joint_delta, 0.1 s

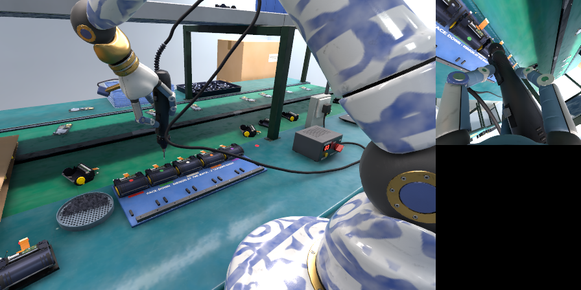R joints -8 35 14 85 -46 70 107, 596 21 197, 16 -54 -83, 34 -75 56, 39, tips 0 -35 147, 19 11 148, -23 10 149. Torso joints 478. Base. Camera 41 283 399, 69 -57 -44, -63 -78 3

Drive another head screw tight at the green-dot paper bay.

R499500500498500504498485t500511497i486492494m517494492 B500500500
